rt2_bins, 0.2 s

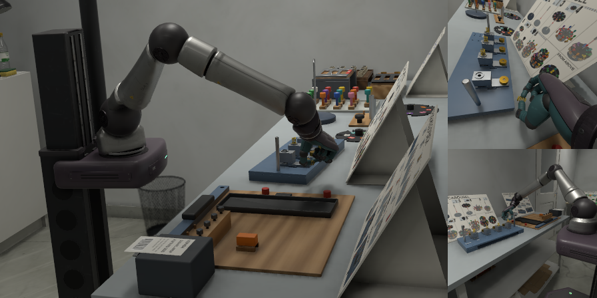R 592 -41 54, -26 26 -93, 68 73 1, 1, tips 17 34 106, 19 56 108, 6 45 63, -10 43 56, -22 41 51. Base. Camera 717 -1793 568, -19 95 -25, 98 18 -6

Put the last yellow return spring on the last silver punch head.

0 125 131 149 113 124 119 255 128 128 128 128 128 128 128 128 128 128 128 128 128 128 128 128 128 128
